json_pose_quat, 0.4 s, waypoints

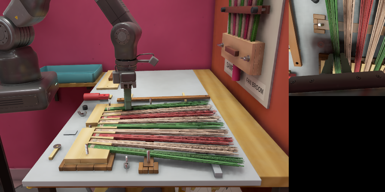R 454 -229 54, -3 0 -100, -1 -100 0, 18. Base. Camera 406 -969 349, 13 93 -34, 99 -15 -4
{"arm": {"position": [0.454, -0.229, 0.054], "rotation": [0.002, -1.000, 0.004, 0.015], "gripper": 0.018}, "base": [0.000, 0.000, 0.000]}

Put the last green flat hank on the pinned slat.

{"arm": {"position": [0.454, -0.229, 0.055], "rotation": [0.002, -1.000, 0.004, 0.013], "gripper": 0.028}}
